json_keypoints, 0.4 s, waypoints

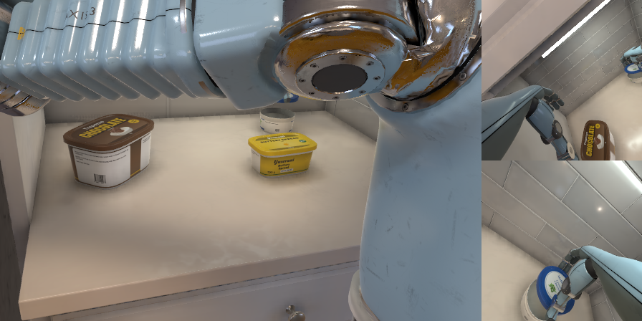R 778 -122 999, -1 0 -100, 99 -11 -1, 96, tips 16 30 128, 25 143 127, 7 142 127, -11 137 122, -27 139 106. L 519 300 1250, 0 0 -100, -100 0 0, 108, tips 16 -23 126, 25 -155 127, 7 -155 127, -11 -156 122, -28 -156 103. Camera -215 353 1284, 85 -33 -41, -33 -94 7
{"right": {"points": [779.3, -122.0, 1119.3, 720.3, -115.6, 1000.1, 835.3, -128.1, 998.6], "thumb": [15.8, 30.3, 127.6], "index": [24.8, 142.5, 127.3], "middle": [6.6, 142.4, 127.1], "ring": [-11.2, 136.5, 122.2], "little": [-27.4, 138.9, 106.1]}, "left": {"points": [518.6, 299.9, 1370.3, 454.5, 299.9, 1250.4, 582.5, 299.9, 1250.3], "thumb": [16.1, -22.7, 126.3], "index": [24.9, -155.2, 127.3], "middle": [6.5, -155.1, 127.3], "ring": [-11.4, -155.8, 122.5], "little": [-27.9, -155.8, 103.1]}}

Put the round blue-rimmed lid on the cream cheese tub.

{"right": {"points": [766.9, -118.0, 1104.5, 717.8, -112.8, 981.6, 829.1, -124.9, 987.8], "thumb": [15.9, 32.5, 128.1], "index": [24.7, 141.1, 128.0], "middle": [6.6, 141.2, 128.0], "ring": [-11.3, 136.3, 122.2], "little": [-27.4, 138.9, 106.0]}, "left": {"points": [518.7, 299.7, 1370.3, 454.6, 299.7, 1250.4, 582.6, 299.7, 1250.3]}}
